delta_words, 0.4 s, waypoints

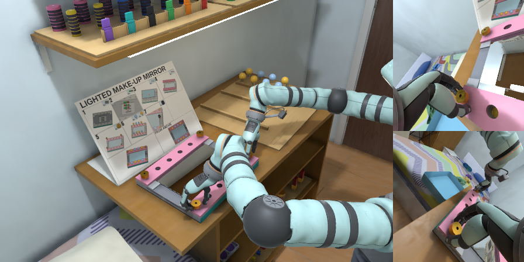R 149 705 894, 1 100 0, -58 0 -82, 31, tips 13 17 105, 18 61 105, 3 61 105. L -32 705 674, 1 100 1, 94 -1 33, 31, tips 12 -17 105, 18 -61 105, 3 -61 105. Base. Camera 754, -3 56 83, 100 5 0

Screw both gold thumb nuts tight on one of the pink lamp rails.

R left 1 up 1 ccw 32 open 1t500500500i499501500m500499500 L right 0 tipnear 1 ccw 32 open 1t500500500m500499500
